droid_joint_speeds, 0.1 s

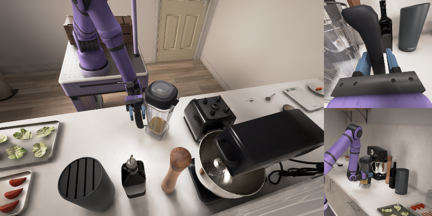R joints -14 43 19 132 30 -91 -14, 792 135 1067, 100 -6 0, -6 -100 0, 40. Camera 1188 86 1580, -61 24 -75, 27 96 9

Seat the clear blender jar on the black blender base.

[0.00, 0.00, 0.00, 0.00, 0.00, 0.00, 0.00, 0.57]
